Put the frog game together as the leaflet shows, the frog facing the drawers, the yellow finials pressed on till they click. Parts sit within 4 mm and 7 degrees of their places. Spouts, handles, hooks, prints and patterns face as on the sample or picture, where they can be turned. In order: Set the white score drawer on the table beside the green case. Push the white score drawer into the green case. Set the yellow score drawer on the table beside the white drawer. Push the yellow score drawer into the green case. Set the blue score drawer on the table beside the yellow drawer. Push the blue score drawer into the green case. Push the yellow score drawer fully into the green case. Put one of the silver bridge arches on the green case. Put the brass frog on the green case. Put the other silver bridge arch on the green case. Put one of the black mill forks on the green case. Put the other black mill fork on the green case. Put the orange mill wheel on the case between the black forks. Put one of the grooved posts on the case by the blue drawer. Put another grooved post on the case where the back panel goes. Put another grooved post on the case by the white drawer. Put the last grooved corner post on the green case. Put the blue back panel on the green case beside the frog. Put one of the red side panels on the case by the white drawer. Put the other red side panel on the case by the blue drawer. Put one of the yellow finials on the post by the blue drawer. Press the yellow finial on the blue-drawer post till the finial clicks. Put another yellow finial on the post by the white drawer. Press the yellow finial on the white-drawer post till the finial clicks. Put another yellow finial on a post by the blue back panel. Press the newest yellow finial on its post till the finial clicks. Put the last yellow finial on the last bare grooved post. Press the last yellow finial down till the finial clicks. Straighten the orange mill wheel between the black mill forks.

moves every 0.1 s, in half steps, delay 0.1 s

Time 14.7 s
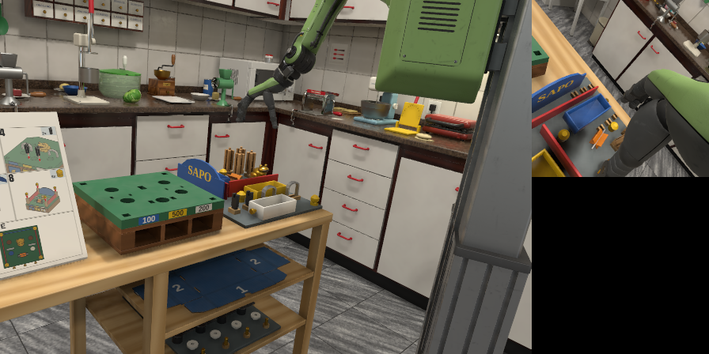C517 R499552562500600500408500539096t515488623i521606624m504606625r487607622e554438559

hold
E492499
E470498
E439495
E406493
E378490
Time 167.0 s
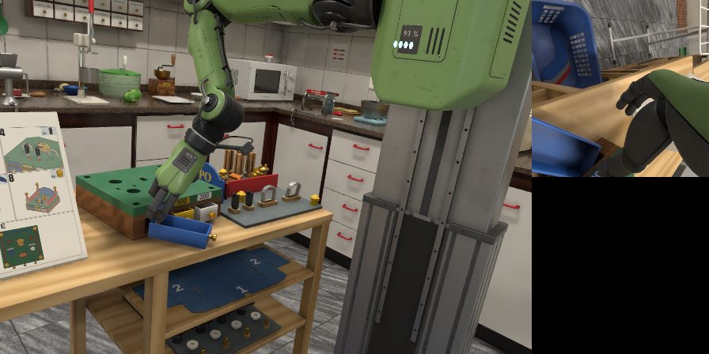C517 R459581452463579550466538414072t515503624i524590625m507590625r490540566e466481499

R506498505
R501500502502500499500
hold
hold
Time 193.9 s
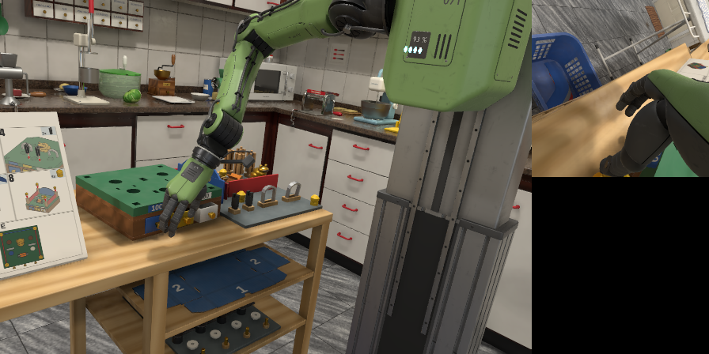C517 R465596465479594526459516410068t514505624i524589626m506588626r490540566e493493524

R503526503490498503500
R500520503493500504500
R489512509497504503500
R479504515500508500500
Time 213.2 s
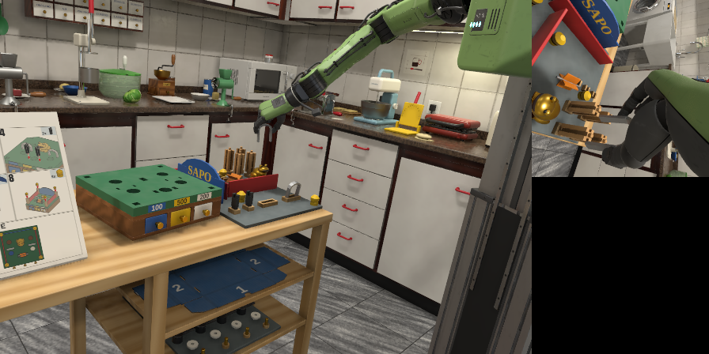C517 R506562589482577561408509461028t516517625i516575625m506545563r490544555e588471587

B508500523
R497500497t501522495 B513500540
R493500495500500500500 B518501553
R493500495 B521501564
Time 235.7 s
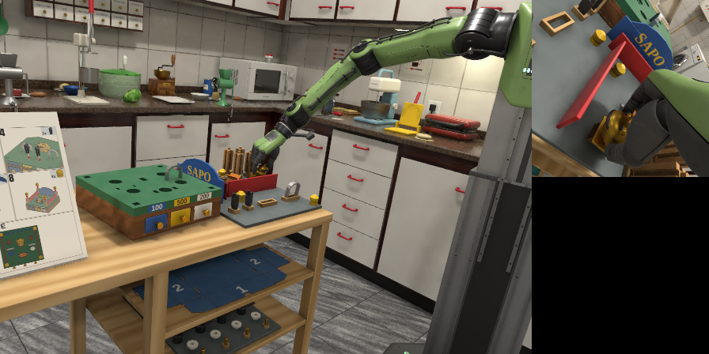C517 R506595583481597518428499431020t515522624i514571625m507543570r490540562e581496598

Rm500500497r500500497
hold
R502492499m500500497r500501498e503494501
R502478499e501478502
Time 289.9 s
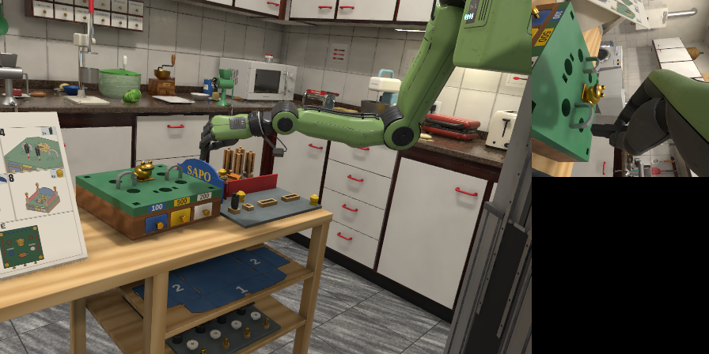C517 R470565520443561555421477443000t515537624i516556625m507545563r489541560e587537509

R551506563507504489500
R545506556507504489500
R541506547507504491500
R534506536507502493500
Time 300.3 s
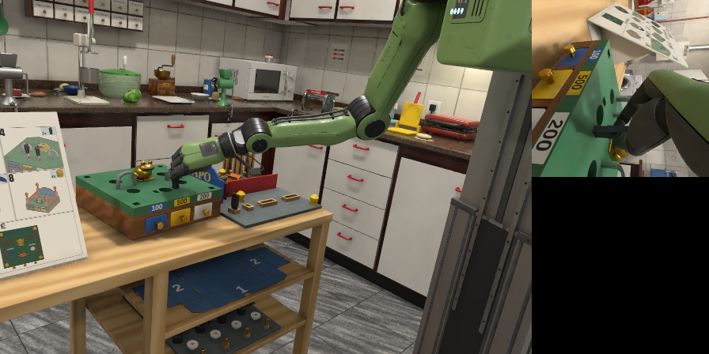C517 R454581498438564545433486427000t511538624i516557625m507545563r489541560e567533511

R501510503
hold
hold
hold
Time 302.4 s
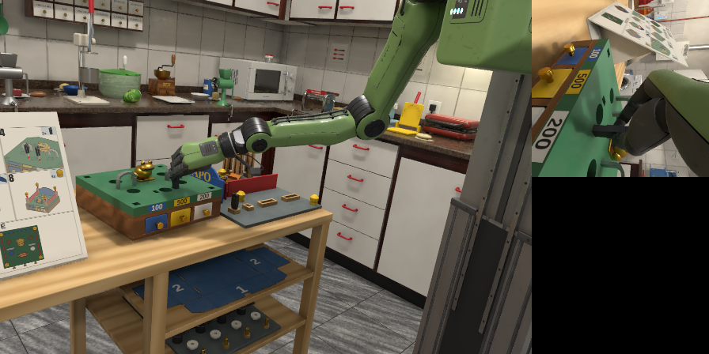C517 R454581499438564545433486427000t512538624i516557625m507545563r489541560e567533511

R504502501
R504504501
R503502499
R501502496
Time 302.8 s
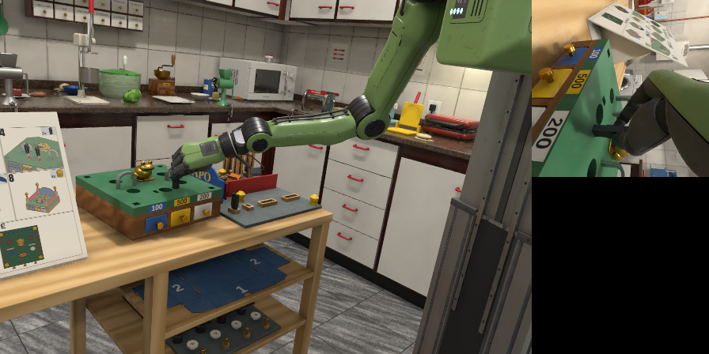C517 R454581499438565545433486427000t512538624i516557625m507545563r489541560e568533512

hold
R499500497
R499500497
R497500497
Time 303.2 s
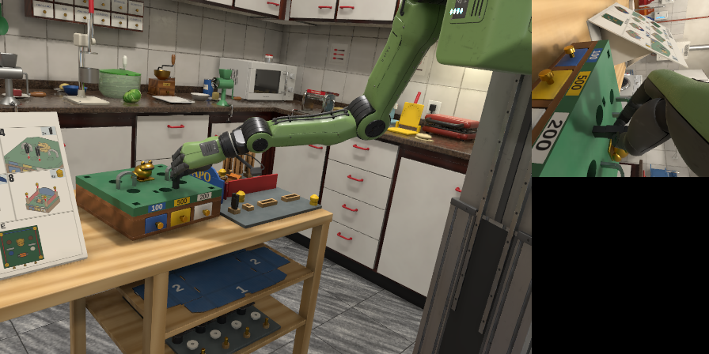C517 R454580498439565545433487427000t512538624i516557625m507545563r489541560e568533512

R497498497
R496500499
R496504499
R498506499
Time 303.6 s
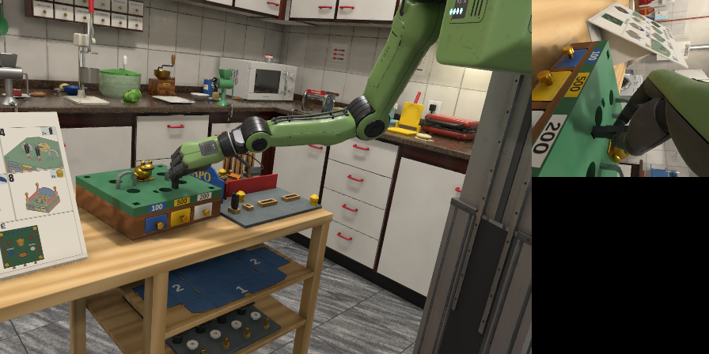C517 R454580498439565545432487428000t512538624i516557625m507545563r489541560e567533511

R500506500
R502506501
hold
R501504503
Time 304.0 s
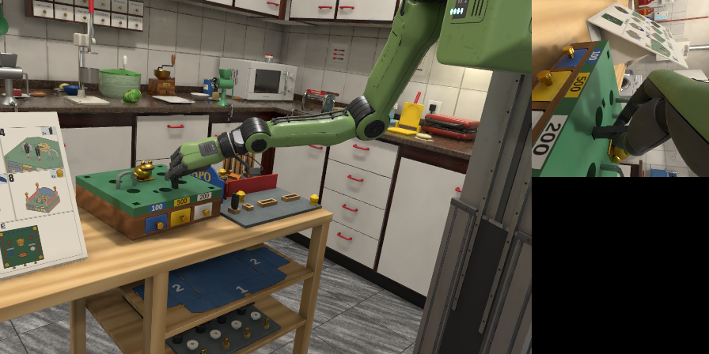C517 R453581498438565545433486427000t511538624i516557625m507545563r489541560e567533511

R499504504
R499504504
R499502504
hold
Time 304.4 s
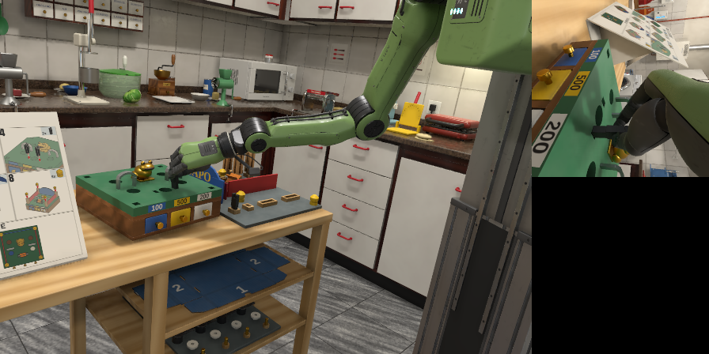C517 R453581498438565545432486428000t512538624i516557625m507545563r489541560e567533511

hold
R500498504
R500500504
R497504501500500500500
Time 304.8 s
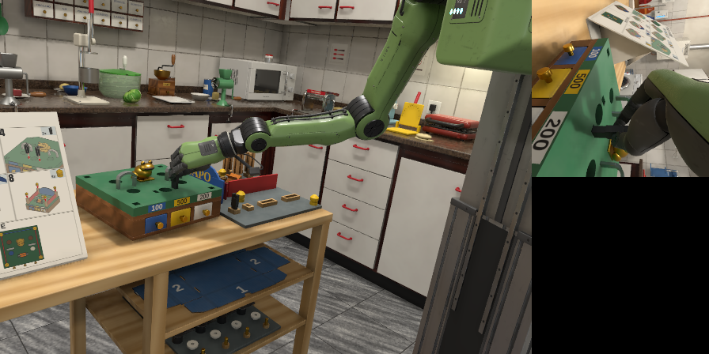C517 R453580499439565546432487428000t512538624i516557625m507545563r489541560e567533511

R498506499
R500506500
R500506500
R499508502
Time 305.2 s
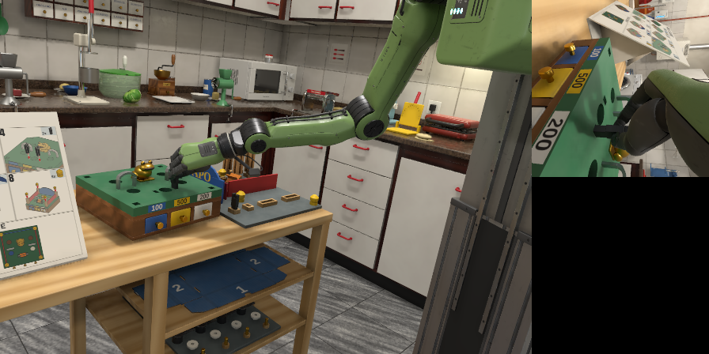C517 R453581499439565545432486428000t512538624i516557625m507545563r489541560e567533511

hold
R499508502
R499510502
hold
R502510501
R501512503
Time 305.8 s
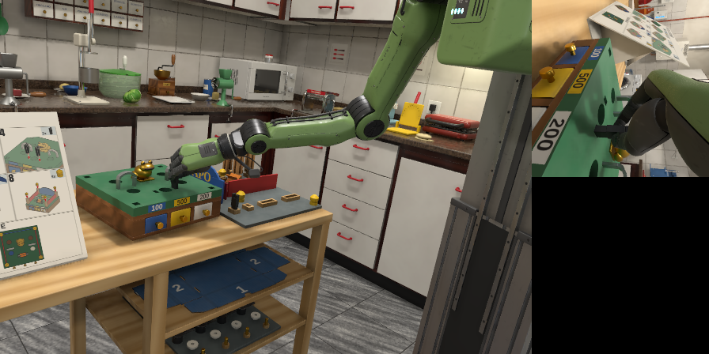C517 R453582499438564545432486428000t512538624i516557625m507545563r489541560e567533511

hold
R499508502
R501506503
hold
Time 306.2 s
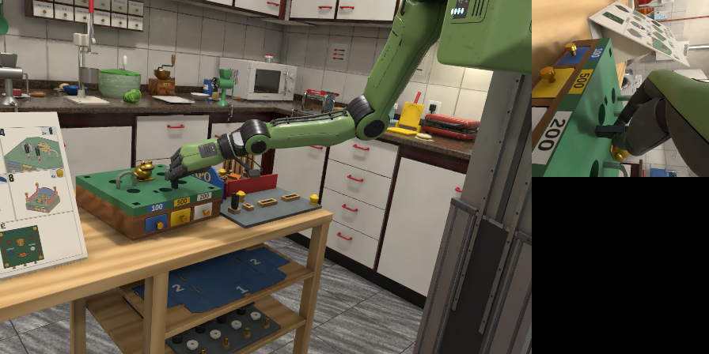C517 R453582499438564545432486428000t512538624i516557625m507545563r489541560e567533511

hold
R501508503
hold
R502508501
R500506500
R499504502
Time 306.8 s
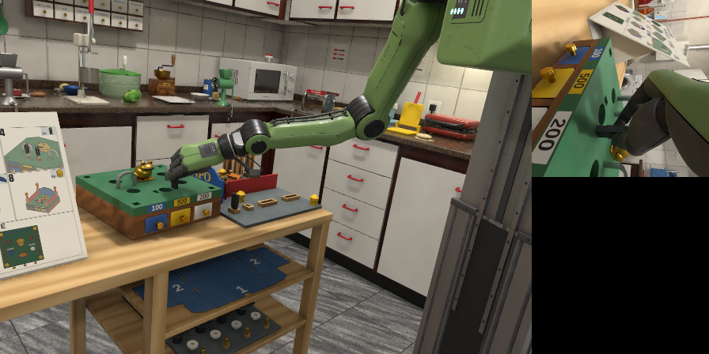C517 R453582499438564545433486428000t512538624i516557625m507545563r489541560e567533511

R499506502
R499508502
hold
R499510502
R497508501
R499506504
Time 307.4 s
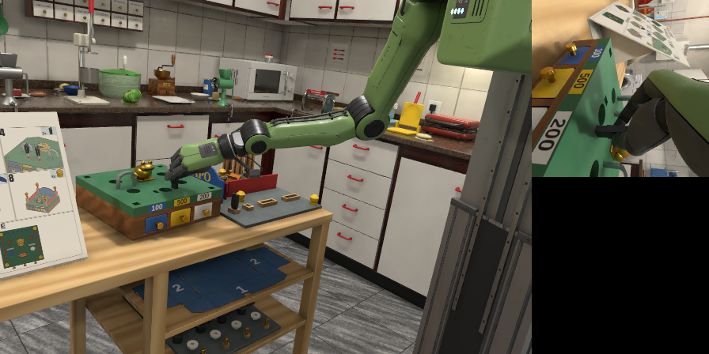C517 R453582499438564545432486428000t512538624i516557625m507545563r489541560e567533511

hold
R501506503
R501508503
hold
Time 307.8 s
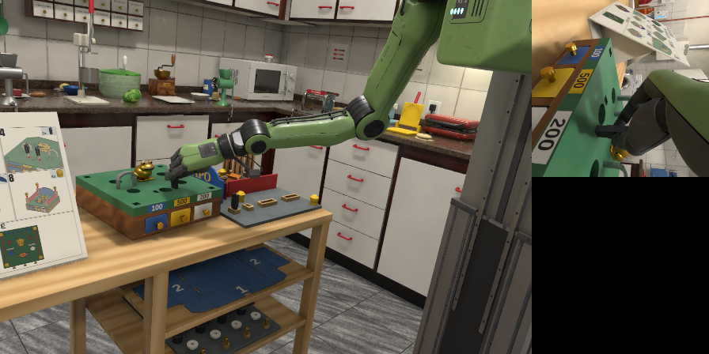C517 R453582499438564545432486428000t512538624i516557625m507545563r489541560e567533511

hold
hold
R500506504
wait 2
R501508503
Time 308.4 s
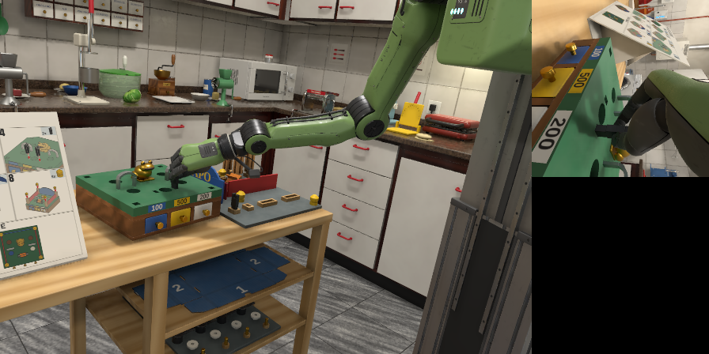C517 R453582499438564545432486428000t512538624i516557625m507545563r489541560e567533511

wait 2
R501506503
R503506503
hold
R501508503
hold
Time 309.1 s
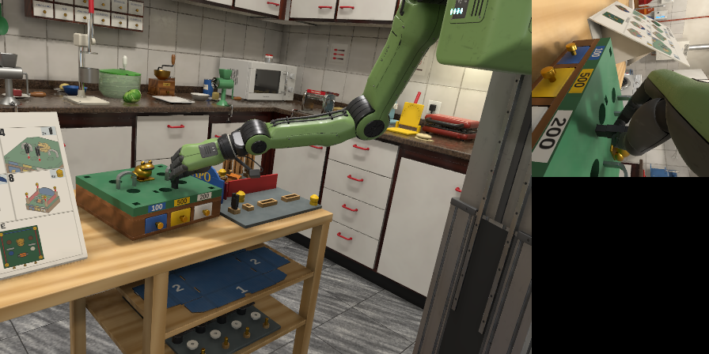C517 R453582499438564545433486428000t512538624i516557625m507545563r489541560e567533511

R501510503
hold
R502506501
hold
hold
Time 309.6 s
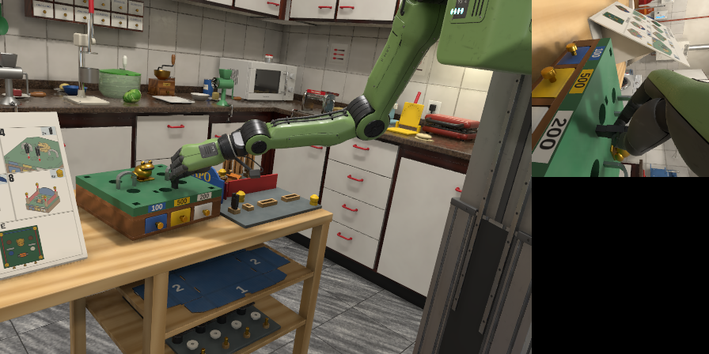C517 R453582499438564545433486427000t512538624i516557625m507545563r489541560e567533511

R501508503
R501510503
R502510501
R500508500
R500506500
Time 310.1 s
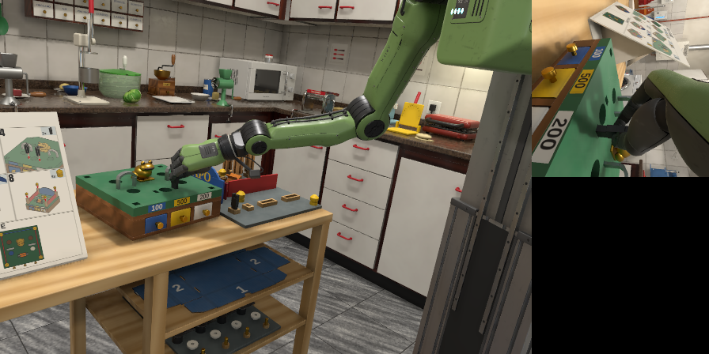C517 R454582499438564545433486427000t512538624i516557625m507545563r489541560e567533511

hold
R501508503
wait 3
R502510501
hold
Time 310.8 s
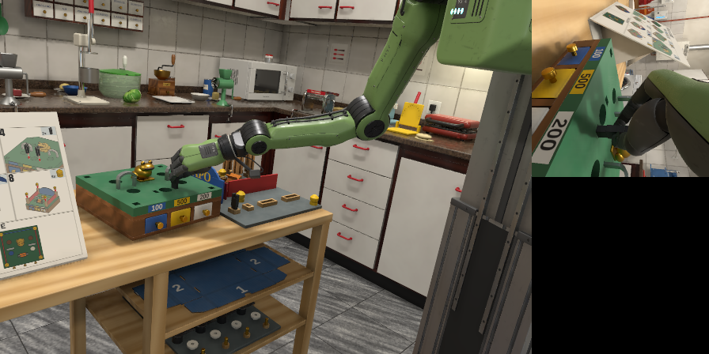C517 R454582499438564545433486427000t512538624i516557625m507545563r489541560e567533511

R501512503
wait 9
R501510503
hold
hold
R501508503
hold
hold
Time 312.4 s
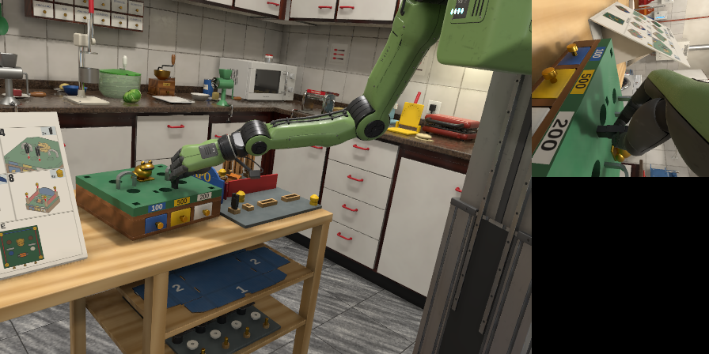C517 R453582499438564545433486427000t512538624i516557625m507545563r489541560e567533511

R497502501500500500500
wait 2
R500502500
hold
R500506500
R506514500500502496500
R508522501499504493500
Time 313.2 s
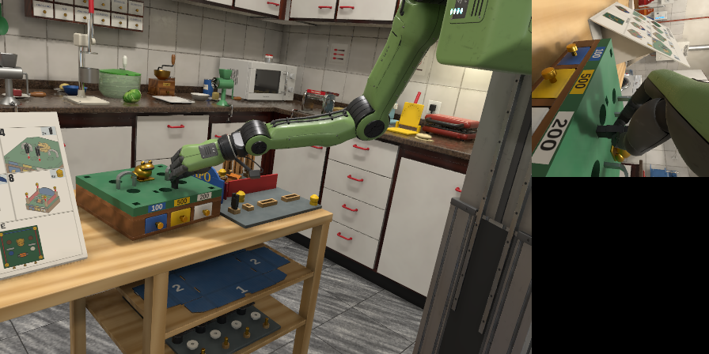C517 R454582499438564545433486427000t512538624i516557625m507545563r489541560e567533511

R506526502
R505526504
R505524504
R505520504500502496500
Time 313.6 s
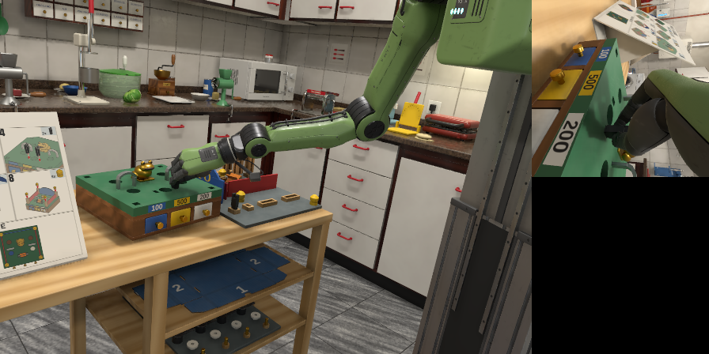C517 R454585499440566545432487428000t511538624i516557625m507545563r489541560e567534510

hold
hold
R504506501501500498500t504511497i502488496r500499501
R503500499500500500500t501502500i500498500r500499500
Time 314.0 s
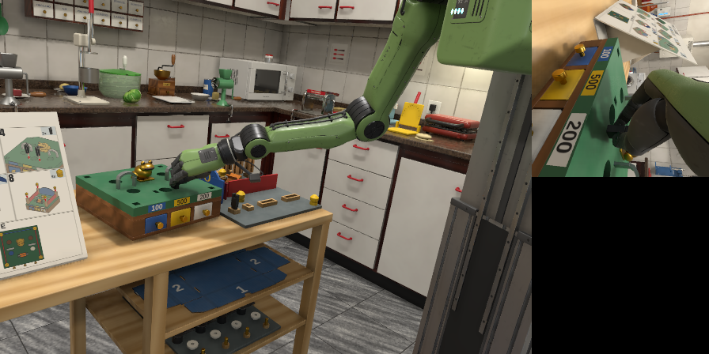C517 R454585499441566545431487429000t511539623i516557625m507545563r489541560e567534509

R503500499t500499500i500501500r500501500
R503500499500500500500t500498500i500502500r500501499
Rt501496499i500503499
Rt501493500i499505499m500500502r500500501
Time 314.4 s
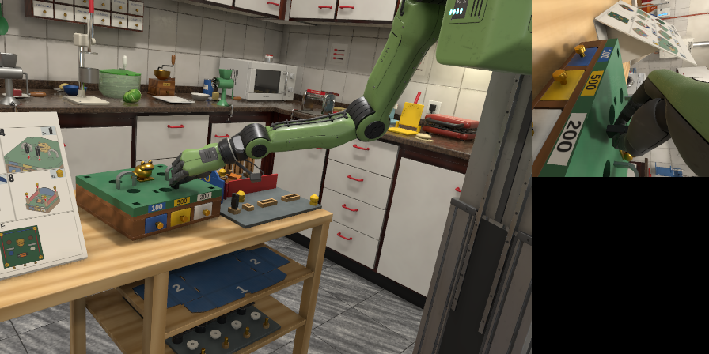C517 R455585499440566545431487428001t511537624i516560626m507545563r489541560e567534510

Rt502493500i499505499m500499505r500499504
Rt502495501i499503500m500499504r501499505
R500496500t503495501i500503501m499499507r501500504
R500480500r500500503
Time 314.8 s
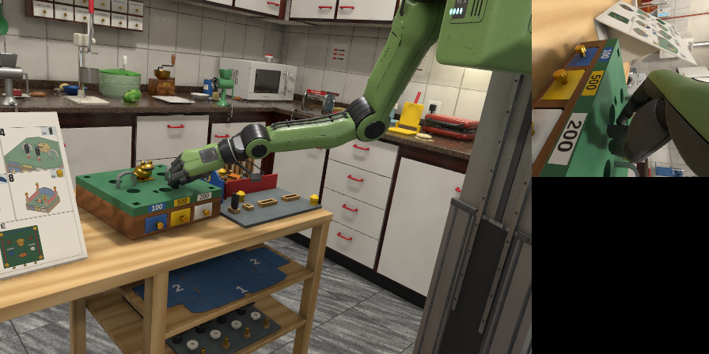C517 R455585499441566545431487428010t513529624i515565625m507544567r490540564e567534510

R500460500i500501500m500500505
R502444501r500500501
R508438507500502500500m500500502
R531456530500504496500
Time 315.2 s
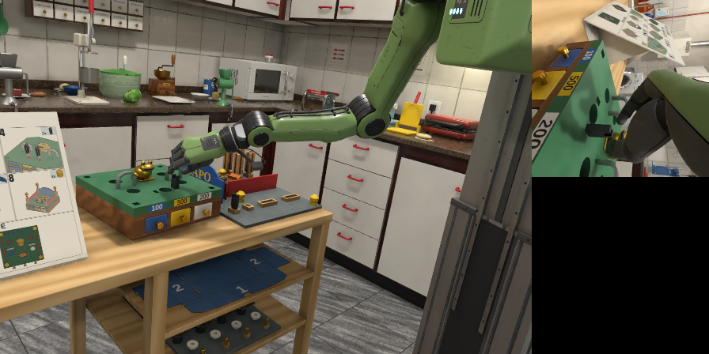C517 R455576499440566546431487429014t515527625i515567625m507543573r490540566e568533513

R555480552497506490500
R569500564494508487500
R575508565495508485500m500501501
R579512560494506483500
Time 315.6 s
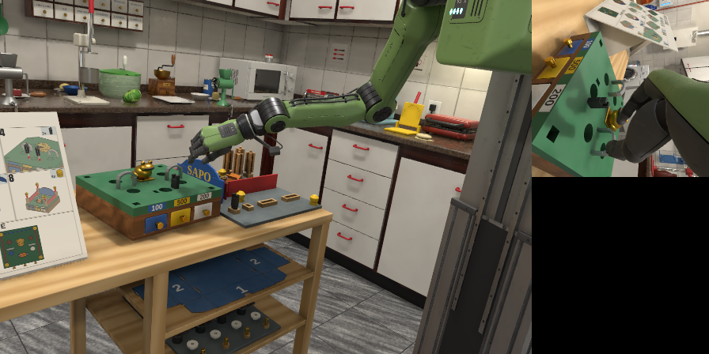C517 R468572510448571547427491433014t515526625i515567625m506543574r490540566e575524528

R582512554492504482500
R585512547493504480500
R586514539492506477500
R581516528492506477500
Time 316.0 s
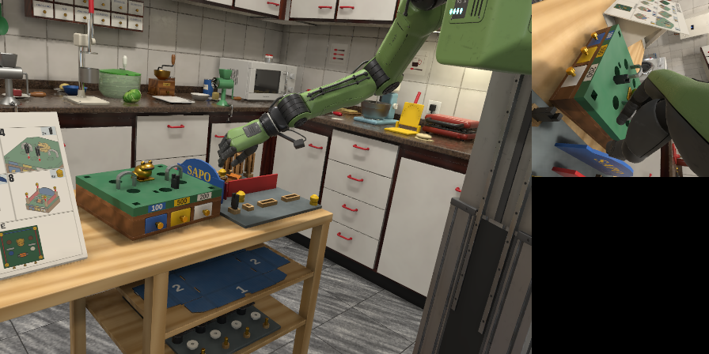C517 R486575521460580544424498435014t515526625i515567625m506544575r490540566e581507545

R574516519494504478500
R564516513495502481500
R553514508495502485500
R531508504
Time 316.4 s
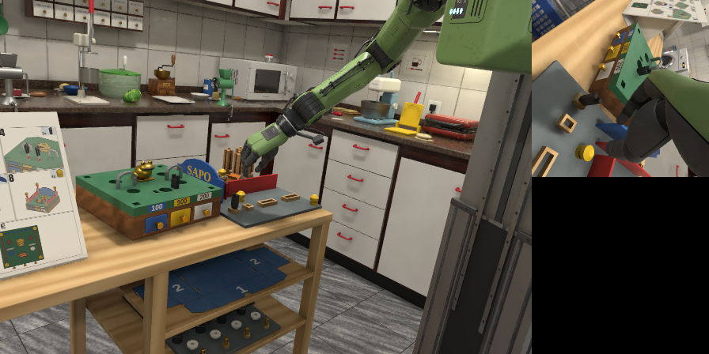C517 R501579525474587541422506437014t515526625i515567625m506544575r490540566e582493554

hold
R502500501498500499500
hold
hold
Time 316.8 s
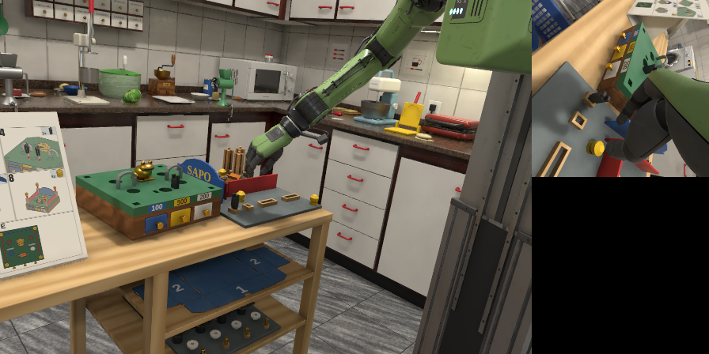C517 R504580525476589540422507438014t515526625i515567625m506544575r490540566e582490555

B500500501
B504500511
B509500527
R497500497 B513500538
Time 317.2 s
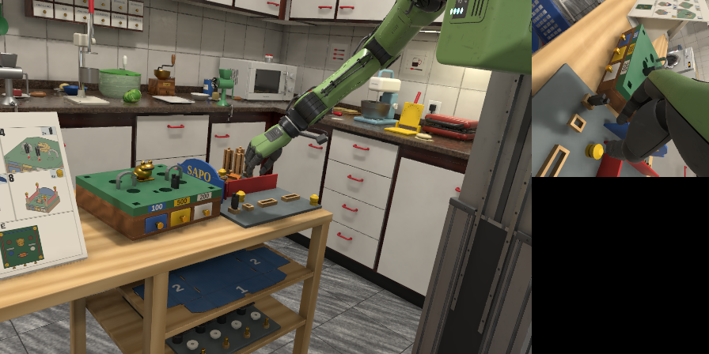C517 R502580523475589539423507436014t515526625i515567625m506544575r490540566e580490554

B512500536
B507500521
R504498502
hold
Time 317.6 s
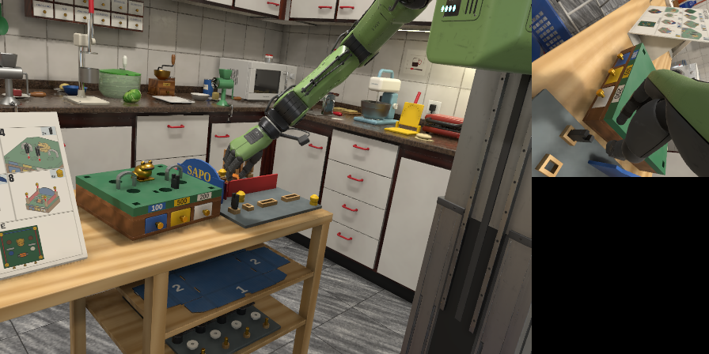C517 R490580511472589537429507430014t515526625i515567625m506544575r490540566e565490549

hold
hold
hold
hold
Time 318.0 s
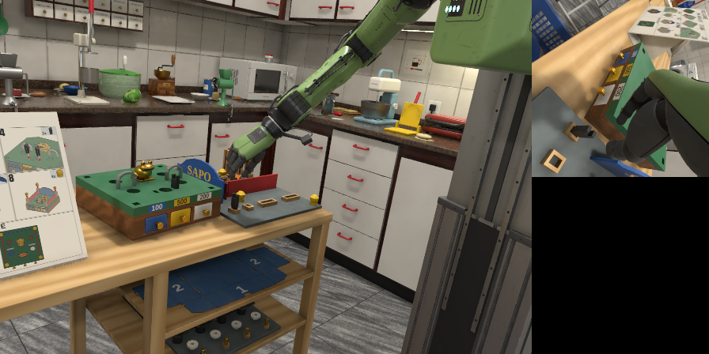C517 R491580512472589537429507430014t515526625i515567625m506544575r490540566e565490550

hold
hold
hold
R500518500498498504500
